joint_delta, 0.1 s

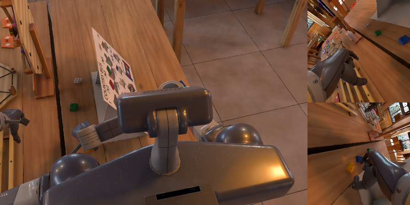R joints -24 81 -97 74 42 -80 65, 415 209 51, 17 -25 -95, 82 57 -1, 27, tips 17 17 107, 16 76 108, 6 43 74, -10 40 66, -21 39 59. L joints 88 87 -91 90 93 -52 -11, 481 449 113, 0 0 -100, -98 18 0, 48, tips 15 -3 124, 15 -90 125, 6 -43 74, -10 -40 66, -21 -39 59. Torso joints 485. Base. Camera -319 101 1129, 63 -13 -77, -21 -98 0

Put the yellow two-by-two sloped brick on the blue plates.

R481473491451479521507499t500500500i500499500m500500500r500500500l500500500 L500500500501500500500501t500500500i500500500m500500499r500500500l501500499 B500500500
